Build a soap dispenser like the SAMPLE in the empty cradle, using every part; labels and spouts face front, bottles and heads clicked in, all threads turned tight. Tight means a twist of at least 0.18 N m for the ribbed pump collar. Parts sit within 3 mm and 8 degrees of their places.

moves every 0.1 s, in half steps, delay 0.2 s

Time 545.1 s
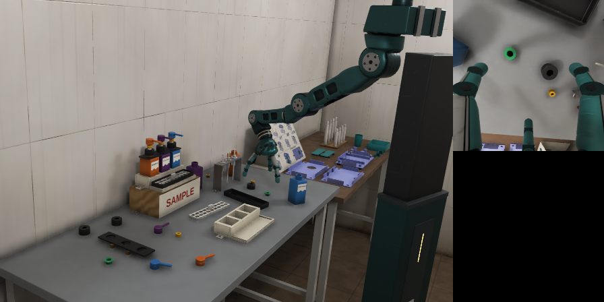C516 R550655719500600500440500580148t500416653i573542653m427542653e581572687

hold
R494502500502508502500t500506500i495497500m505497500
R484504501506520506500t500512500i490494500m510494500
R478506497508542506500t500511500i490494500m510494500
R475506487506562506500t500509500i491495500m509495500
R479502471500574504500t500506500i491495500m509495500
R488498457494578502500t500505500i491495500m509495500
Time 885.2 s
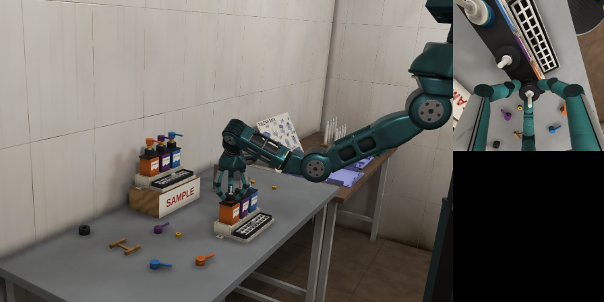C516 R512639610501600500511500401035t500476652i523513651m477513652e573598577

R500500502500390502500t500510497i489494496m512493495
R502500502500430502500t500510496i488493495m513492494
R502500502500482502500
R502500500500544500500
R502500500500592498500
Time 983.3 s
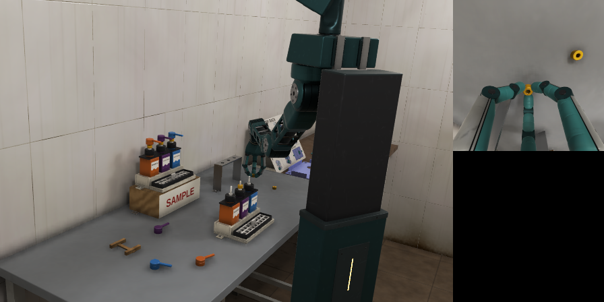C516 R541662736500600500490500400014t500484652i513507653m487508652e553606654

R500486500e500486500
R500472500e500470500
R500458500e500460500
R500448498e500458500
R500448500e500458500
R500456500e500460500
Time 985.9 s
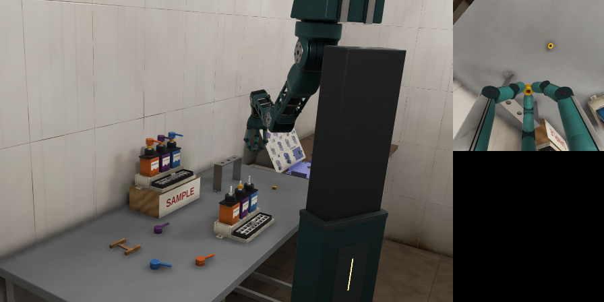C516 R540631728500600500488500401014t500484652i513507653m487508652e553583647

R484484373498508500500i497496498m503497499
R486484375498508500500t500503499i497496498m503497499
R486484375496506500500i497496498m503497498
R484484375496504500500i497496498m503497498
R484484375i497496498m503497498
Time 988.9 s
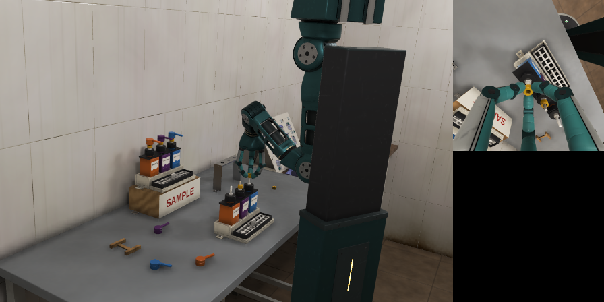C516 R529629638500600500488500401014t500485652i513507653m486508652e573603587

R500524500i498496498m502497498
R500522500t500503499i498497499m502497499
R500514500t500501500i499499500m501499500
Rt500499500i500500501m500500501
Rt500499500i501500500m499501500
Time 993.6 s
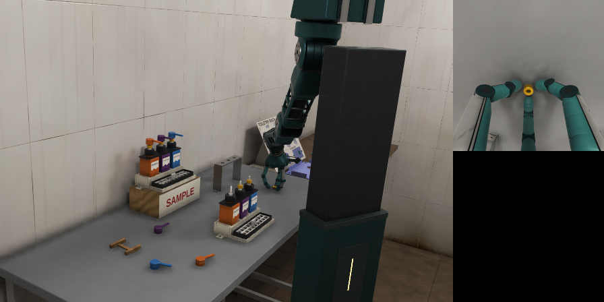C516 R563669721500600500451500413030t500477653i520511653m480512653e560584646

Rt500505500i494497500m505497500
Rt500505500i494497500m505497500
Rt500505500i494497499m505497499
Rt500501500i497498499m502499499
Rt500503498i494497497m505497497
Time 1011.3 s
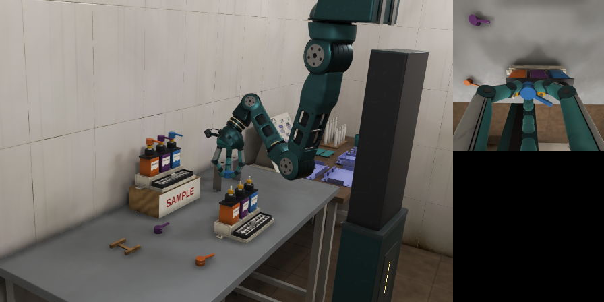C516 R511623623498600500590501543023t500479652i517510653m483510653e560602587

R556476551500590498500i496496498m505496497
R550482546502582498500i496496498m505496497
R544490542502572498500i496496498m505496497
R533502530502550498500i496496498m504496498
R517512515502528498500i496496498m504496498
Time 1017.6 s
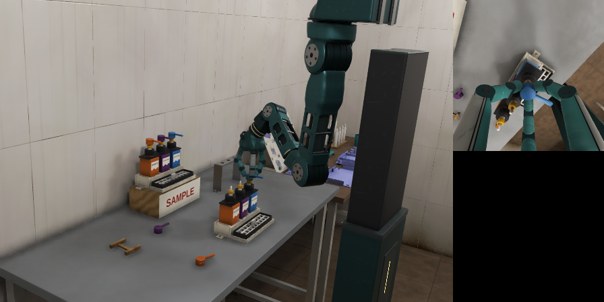C516 R529630639500600500588500453026t500478651i517510652m481511653e569604578

Rt500499500i502501500m498501500
Rt500500501i504502500m498501500
Rt500499502i504502501
hold
Rt500498501m499501501
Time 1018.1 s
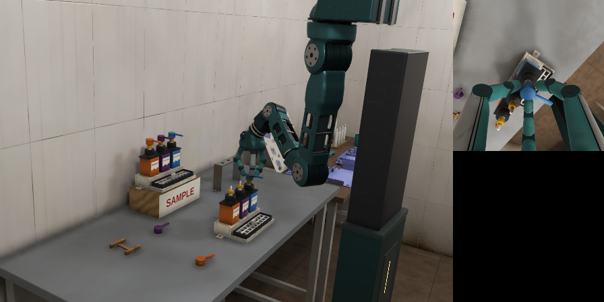C516 R529630639500600500588500453032t500476651i521512652m478513652e569604578

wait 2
R500484498
R496466492500496500500
R484458467500484500500
R471462437500470500500t500497500i503501500m498501500
R459476406500454500500
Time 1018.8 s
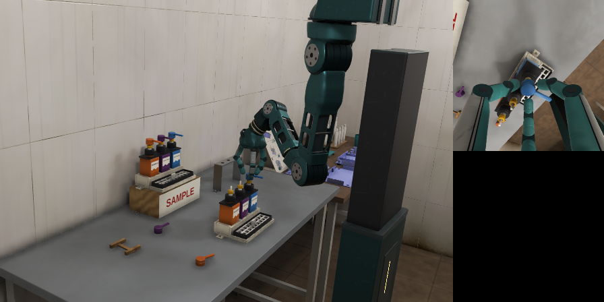C516 R529626638500600500589500454036t500473652i523513652m477513653e568604579

R450492385498442500500
R446500377498436500500
R446500377498432500500
R446500377498430500500
R446504379498430500500
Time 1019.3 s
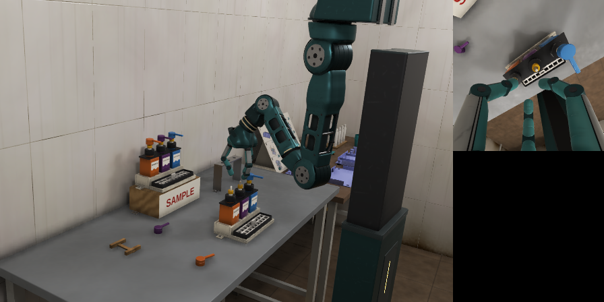C516 R517621613500600501600500496041t500471653i525514652m475514653e570604574

R446512383498432502500
R449526387496438502500
R455554400496448500500
R460582412498456500500
R464600422498460502500
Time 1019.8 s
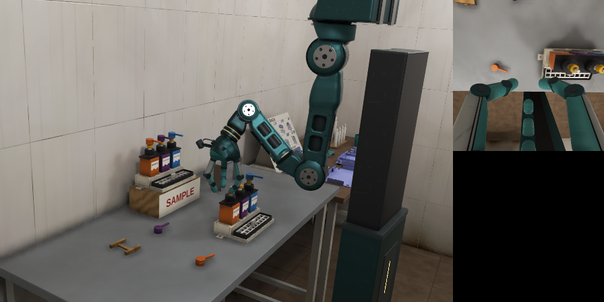C516 R503623582500600501584499555042t500471653i525515652m475514653e569604574

R468606426496464502500
R469606430496468502500
R471600439498474502500
R478580457498482502500
R489554477498490502500
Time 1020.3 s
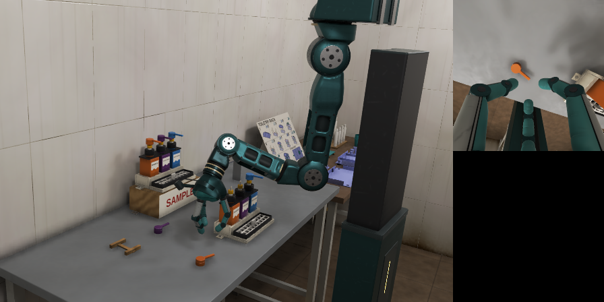C516 R494648560501600500559499581042t500471653i525515652m475514653e568604573

R494528492
hold
hold
hold
R500518502500504500500
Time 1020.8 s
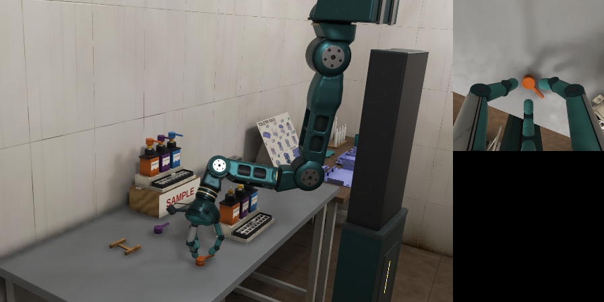C516 R491661554501600500551500586042t500471653i525515652m475514653e566604573

R500534502500506500500
R500538502
R500530500
R500516500
hold
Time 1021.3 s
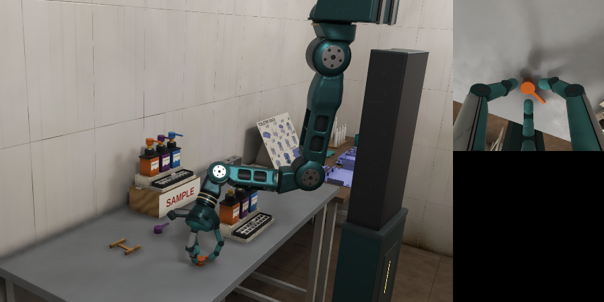C516 R491666554501600500553500585042t500471653i525515652m475514653e566604573

hold
Rt500503500i498499500m503498500
Rt500505500i496498500m505497500
Rt500505500
Rt500505500i496498500m505497500
Rt500505500i496498500m505497500
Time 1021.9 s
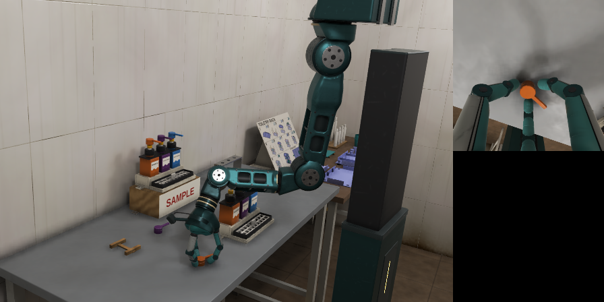C516 R491669554500600500553500585036t500474653i523513652m478513653e566604573

Rt500505500i496498500m505497500
Rt500505500i496497500m505497499
Rt500501500i496497500m501499499
Rt500503499i497498499m505497498
Rt500505498i495497497m507496497
Rt500504498i496498497m506496497
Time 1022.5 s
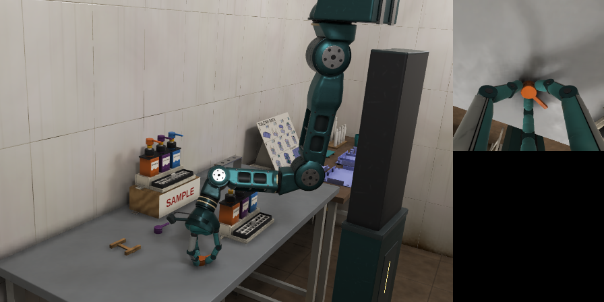C516 R491668554500600500553500585025t500479653i519511653m483510653e566604573

Rt500504498
hold
Rm505497498
hold
R500498502
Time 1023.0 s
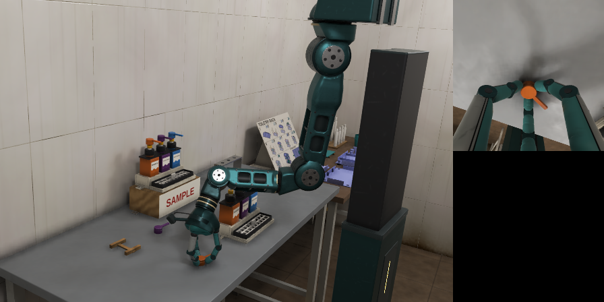C516 R491669554500600500553500585024t500480653i518511652m483510653e566604573

R502486506500504500500
R507470516500510500500
R516450539500522500500
R523434563500534500500
R530424578500544500500
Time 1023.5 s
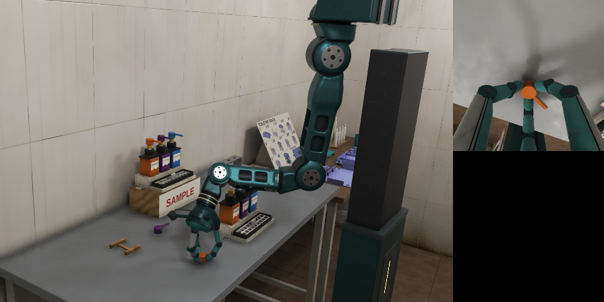C516 R492665556500600500556500583024t500480653i518511652m483510653e567604573

R534422586502552500500
R534420588502554498500t500504498m506496497
R532420588502556498500
R532422588502558498500
R532422588500558498500
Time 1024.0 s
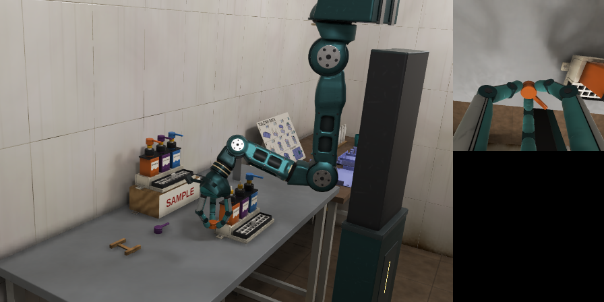C516 R499646576499600499584501554024t500480652i518511652m483510653e577604572

R532420588500558498500
R532422590502560498500
R530434582502556498500
R525448571502548498500
R516474547502532498500
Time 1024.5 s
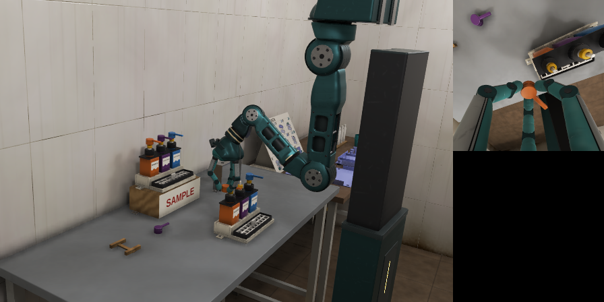C516 R508625599499600499600501503024t500480652i518511652m483510653e573604572

R509496524502516498500
R504504510
hold
hold
hold
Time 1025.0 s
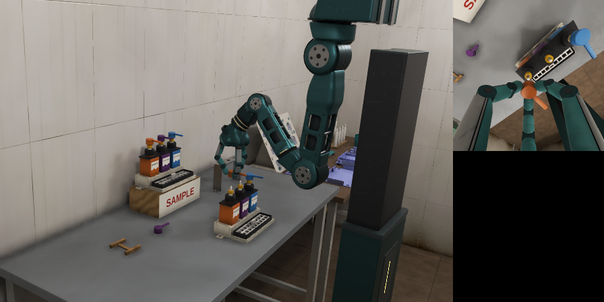C516 R512618610500600500598500478024t500480652i518511652m483510653e569604575

hold
R498526500
R498550500
R500544498
R500524498
R500514500
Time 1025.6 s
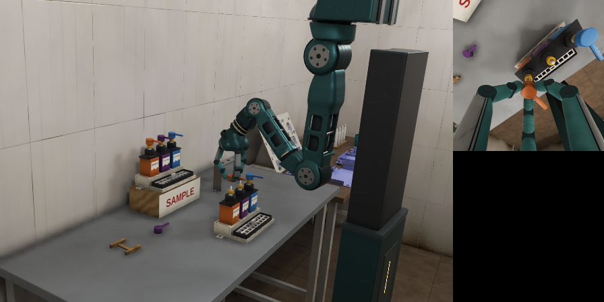C516 R512624610500600500598500478024t500480652i518511652m483510653e571604573

R500510500
R500506502
hold
hold
hold
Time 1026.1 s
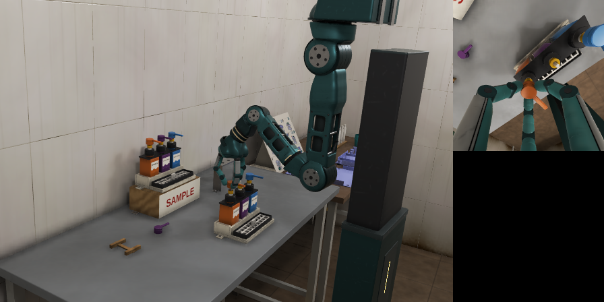C516 R512628610500600500598500478024t500480652i518511652m483510653e574604571

R500502500t500511495i487492494m514491493
R500504500t500521489i475485485m526484483
R500504500t500530482i466479473m536479471
Rt500527484i469481477m533480474
Rt500521489i476485484m526484482
Ri476485485m526484482
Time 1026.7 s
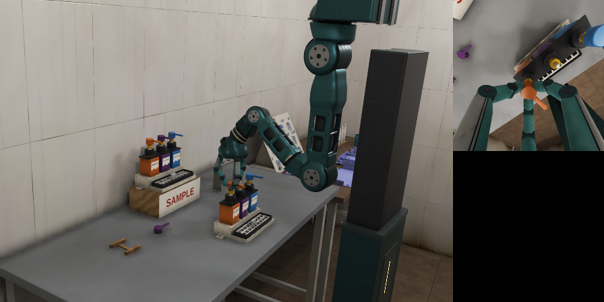C516 R512629610500600500598500478021t500481652i517510651m484509652e574604571

Ri476485485m526484482
Rm526484482
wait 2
R500502500
R500506500
R500512500i476485484m526484482
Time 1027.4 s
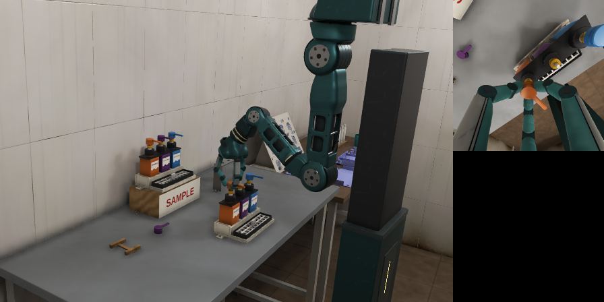C516 R512629610500600500598500478021t500481652i517510652m484509652e574604571

R500516500i476485484m526484482
R502520500t500523488i474484483m527483481
R500524502t500525486i471482480m530481478
R500522502t500528484i469481477m533480475
R500518502t500529483i467481475m535480473
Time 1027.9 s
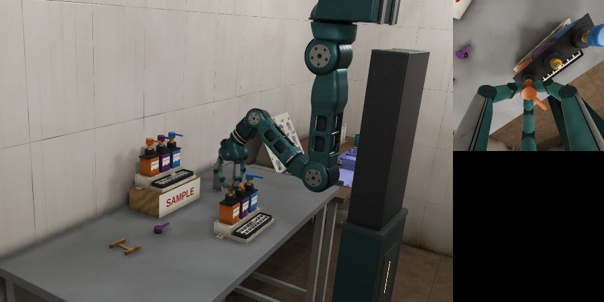C516 R512630610499600501598501478020t500481651i516509651m485509652e575604570

R500508502
R500500502
R500500502
R500500502
hold
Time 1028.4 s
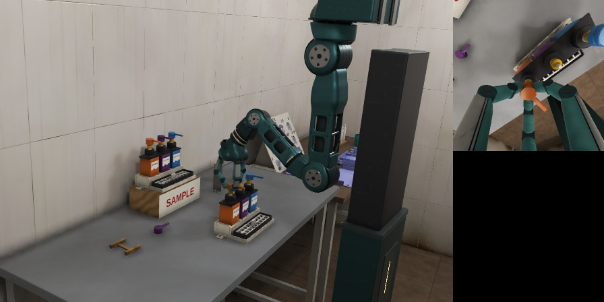C516 R512630610500600500598500478020t500481651i516509651m485509651e575604570

hold
R500498502
R498494502
hold
hold
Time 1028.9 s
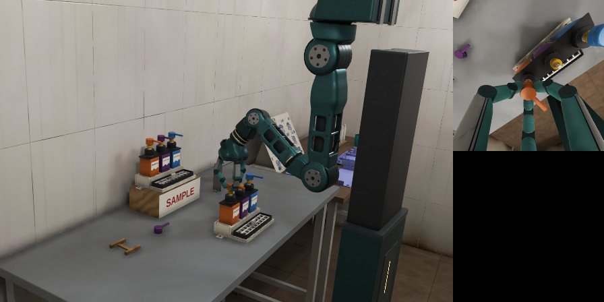C516 R512630610500600500598500479020t500481652i516509651m485509651e575604570

Rt500522488i474485483m528484481
Rt500508496i490494495m510494495
Rt500499500i501500500m500500501
Rt500499500m499500500
Rt500499500i501501500m499500500
Rt500498499i501501499m499500499
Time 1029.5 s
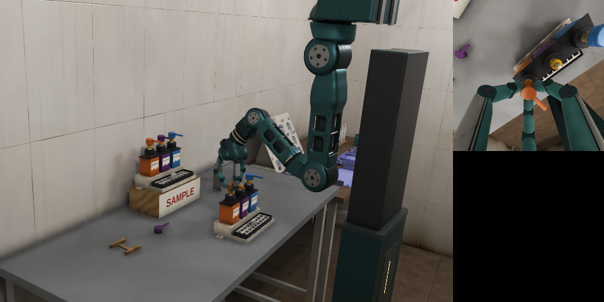C516 R512630610500600500598500478023t500480652i517510652m484510652e575604570

Rt500496500i503502500m496502499
Rt500495500i504503500m495503499
Rt500497501m495503500
Ri502501501
Rm499501501
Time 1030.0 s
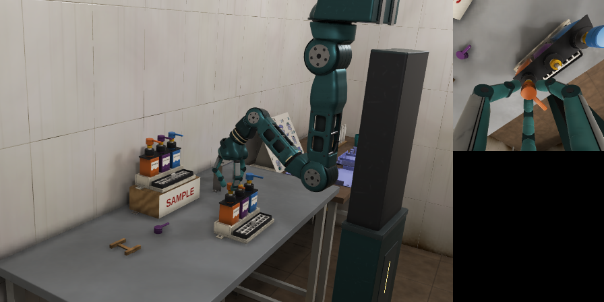C516 R512630610500600500598500478032t500475652i521512651m479512652e574604570

hold
Rt500499500
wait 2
R496486500500498500500
R486468497500490500500
R458450494500472500500
R428444492498456500500t500498500i502501500m498501500
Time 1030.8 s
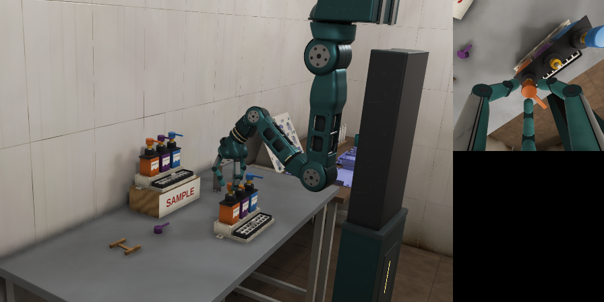C516 R511628610500600500598500480037t500473653i523513652m476514653e574604571

R404454489498442500500
R393478487500436498500i502501500
R397520487500438500500
R405560487498446500500
R414586488498452502500
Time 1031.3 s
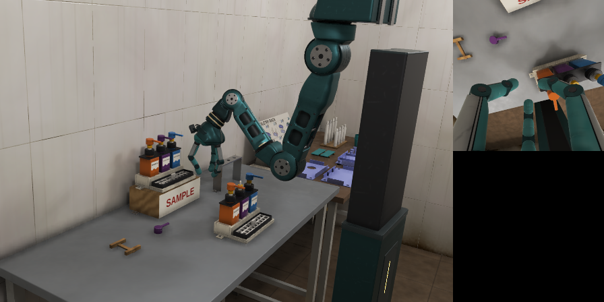C516 R489618607501600501597499526041t500471653i525514652m475515653e553601584

R416596488500454502500
R418600490500456502500
R418600492500458504500
R428594492500464504500
R440586493500470502500
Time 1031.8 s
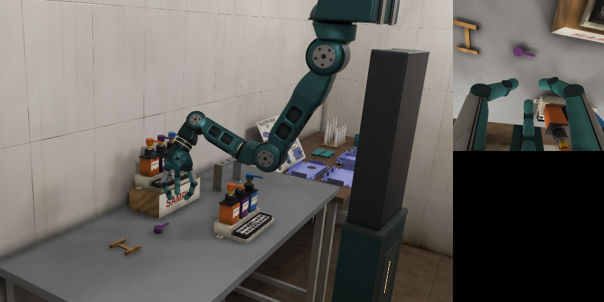C516 R466641604501600500576499565042t500471653i525514653m475515653e539596588

R456570494500476502500
R472554497500484504500
R488536499
R498518500500498502500
hold
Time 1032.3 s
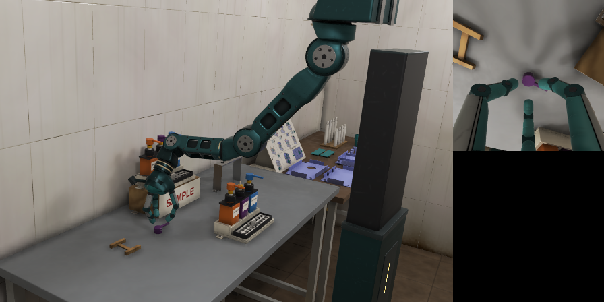C516 R453660602500600500559500581042t500471653i525514653m475515653e524587592

R500500502
hold
hold
R500518500
R500534502
R500536502
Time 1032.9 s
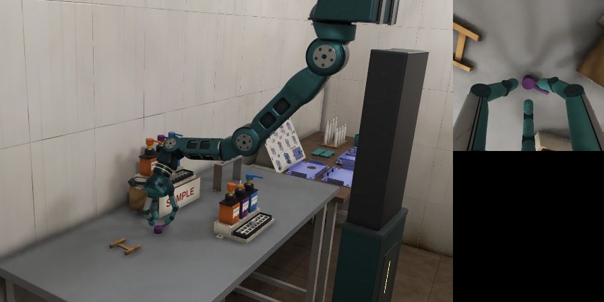C516 R453661603500600500559500581042t500471653i525514653m475515653e523586593

R500528502500502500500
R500516500
hold
hold
Rt500503500i497499500m503498500
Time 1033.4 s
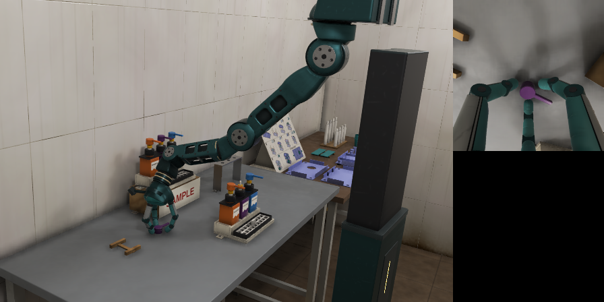C516 R453669603500600500560500580042t500471653i525514653m475515653e519583594

Rt500505500i496497500m505497500
Rt500505500
Rt500505500i496497500m505497500
Rt500505500i496497500m505497500
Rt500505500i496497500m505497500
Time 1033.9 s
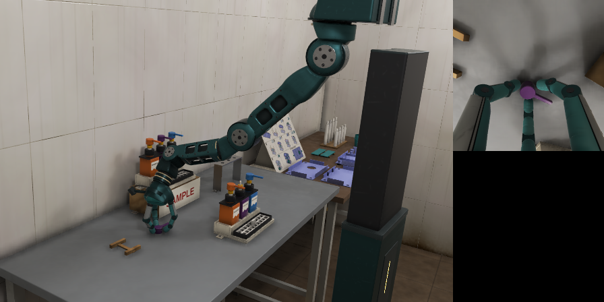C516 R453668603500600500560500580032t500476653i521512653m479512653e519583594

Rt500505500i495497500m505497500
Rt500500499i498499500m501499499
Rt500504498i495497498m506497497
Rt500505498i495497497m507496496
Rt500505498i496498497m506497497
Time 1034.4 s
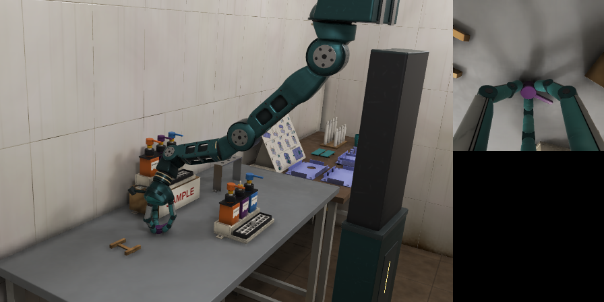C516 R453668603500600500560500580025t500479653i518510653m482510654e519583594

Ri496498498
Rm505497498
Rt500504499
hold
R500498500
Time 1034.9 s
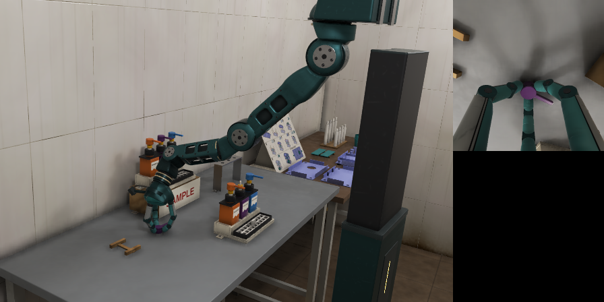C516 R453668603500600500560500580024t500480652i518510652m482510653e519583594

R506486502500502500500
R514472505500508500500
R530458509500516500500
R543446514500522500500
R555438517500528500500t500504498
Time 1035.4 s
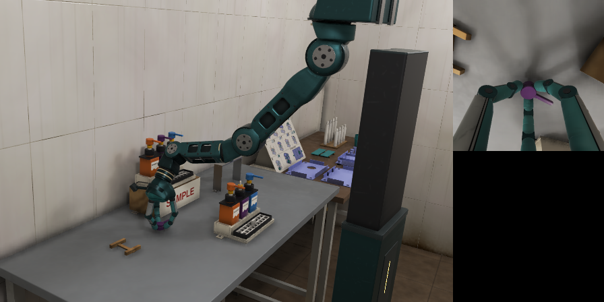C516 R455664603500600500563500578024t500480653i518510652m482510653e523586593

R567428521500536500500i495497498m506496498
R577422524500542498500
R581418526500546498500
R581416526500548498500
R581416526500550498500
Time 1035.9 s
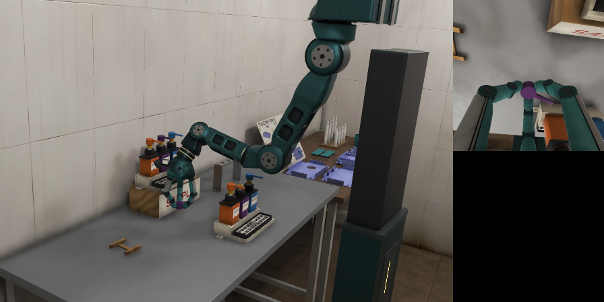C516 R472646609499600500584501555024t500480652i518510652m483510653e543598588

R583420526500552498500
R589432528500556498500
R595444531498562498500
R602454535498568498500
R604464535500570496500
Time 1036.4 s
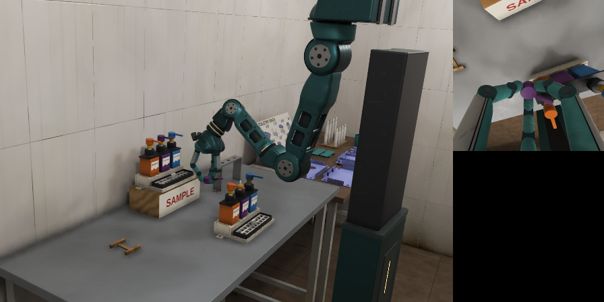C516 R495625616499600500600501509024t500480652i518510652m483510653e556602584

R597472531500568496500
R579482526500560498500
R549498516500540498500
R524508509500520498500
R508508504
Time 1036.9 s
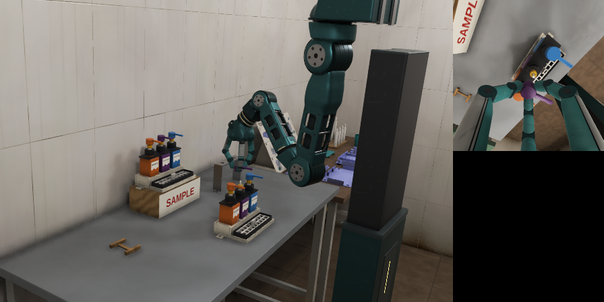C516 R519617623499600500588501453024t500480652i518510652m483510653e566604578

R502504502502502498500
R500500502502500498500
hold
hold
R498526500
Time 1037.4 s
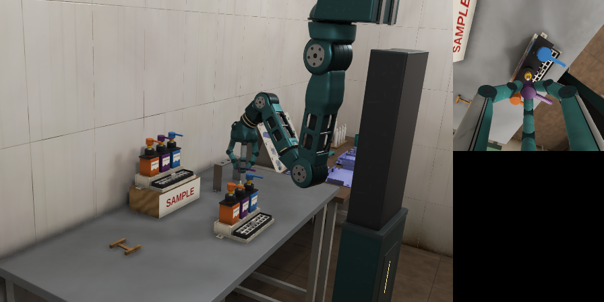C516 R520618624500600500586500448024t500480652i518510652m483510653e568604577

R498550502
R500544500
R500524500500502500500
R500514500
R500512500
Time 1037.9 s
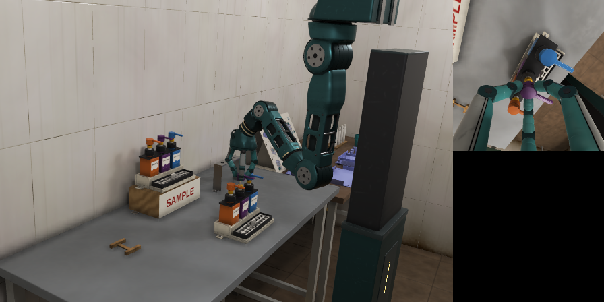C516 R520626624500600500586500448024t500480652i518510652m483510653e571604573

hold
hold
hold
R500502500t500507497i493495496m509494495
R500504500t500516492i481488489m520487487
R500504500t500526485i470482478m532481476
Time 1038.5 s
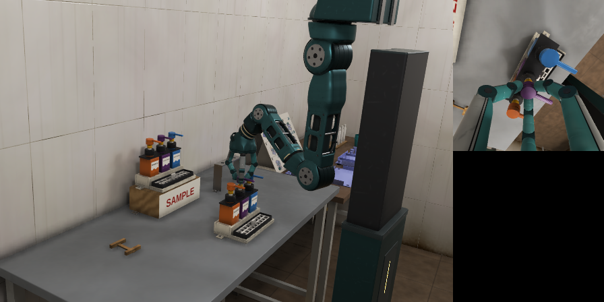C516 R520628624500600500585500448024t500480652i517510652m483510653e572604572

Rt500530482i466479473m535479471
Rt500527484i469481476m533480475
Rt500521489i475485484m526484483
Ri476485484m525484483
R500502500i476485484m525484483
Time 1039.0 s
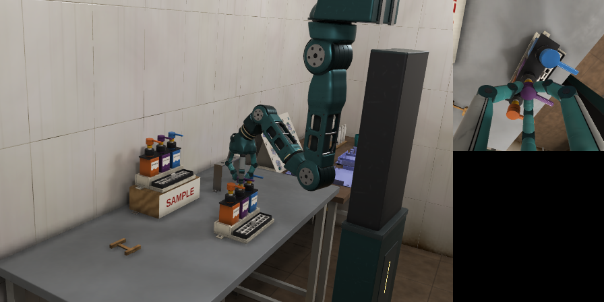C516 R520629624500600500585500448021t500481652i516509651m484509652e572604572

R500506500i475485484m525484483
R500512500
R500516500
R500518500t500522488i474484482m527483481
R502524500t500525486i471482479m530481478
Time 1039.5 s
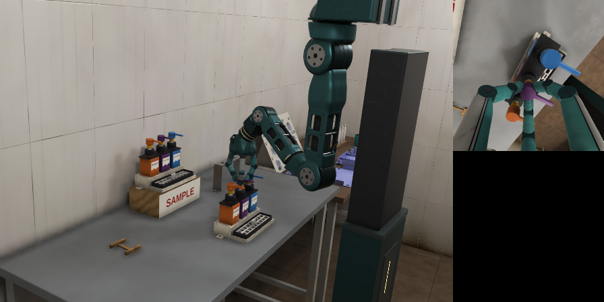C516 R520630624500600500585500448021t500481651i516509651m484509652e573604571

Rt500527484i468481476m533480475
Rt500528483i466481474m535480473
R500510500
R502500500
R502500500
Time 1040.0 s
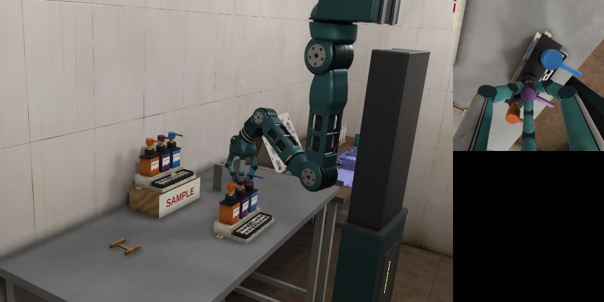C516 R520631624499600501585501448020t500482651i516509651m484509651e573604570

hold
hold
R500498500
R500494500
hold
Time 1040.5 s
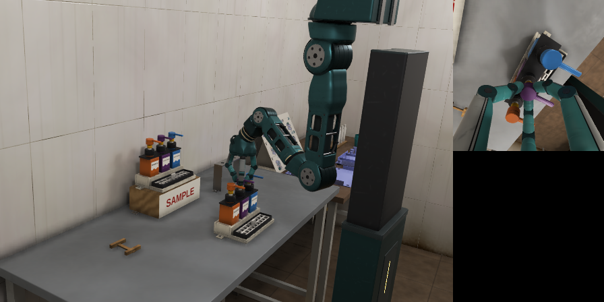C516 R520630624500600500585500448020t500482651i516509651m484509652e573604571

hold
Rt500522489i473485482m528484481
Rt500508497i490494495m511494495
Rt500499500i501500500m499500500
hold
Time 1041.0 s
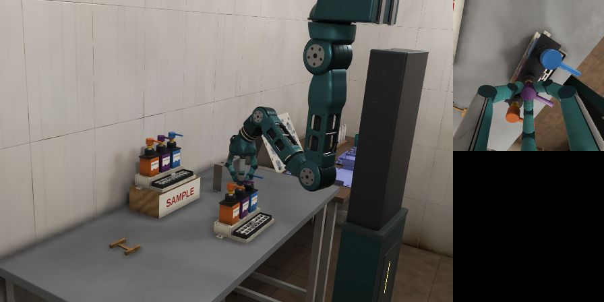C516 R520630624500600500585500447021t500481651i516509651m484509652e573604571

Rt500499499i501501499m499501499
Rt500499499i501501499m499501499
Rt500497499i503502499m498501499
Rt500497500m498501500
Rt500498500i502501500
Rt500499501i502501501m497501500
